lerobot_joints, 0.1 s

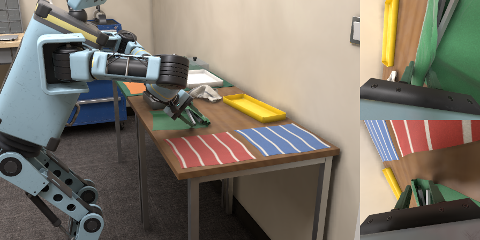R joints 118 33 -116 121 -153 76 17, 535 -129 823, 72 0 -70, -70 0 -72, 44. L joints 112 31 -111 111 -159 63 12, 576 79 809, 73 -18 -66, -67 0 -75, 30. Torso joints 376. Base. Camera 9 -1609 1381, 28 90 -34, 95 -30 -1
{"right_j1.pos": 118.4, "right_j2.pos": 33.3, "right_j3.pos": -115.9, "right_j4.pos": 121.4, "right_j5.pos": -152.9, "right_j6.pos": 75.7, "right_j7.pos": 16.8, "right_grip.pos": 40, "left_j1.pos": 112.0, "left_j2.pos": 30.8, "left_j3.pos": -110.6, "left_j4.pos": 111.3, "left_j5.pos": -158.8, "left_j6.pos": 62.7, "left_j7.pos": 12.5, "left_grip.pos": 28, "t1.pos": 376.0, "forward.pos": 0.0, "left.pos": 0.0, "turn_left.pos": 0.0}

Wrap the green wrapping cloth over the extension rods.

{"right_j1.pos": 117.8, "right_j2.pos": 32.5, "right_j3.pos": -115.7, "right_j4.pos": 118.8, "right_j5.pos": -152.8, "right_j6.pos": 74.2, "right_j7.pos": 16.1, "right_grip.pos": 33, "left_j1.pos": 111.9, "left_j2.pos": 31.0, "left_j3.pos": -110.5, "left_j4.pos": 111.5, "left_j5.pos": -159.1, "left_j6.pos": 62.6, "left_j7.pos": 12.7, "left_grip.pos": 21, "t1.pos": 376.1, "forward.pos": 0.0, "left.pos": 0.1, "turn_left.pos": 0.0}
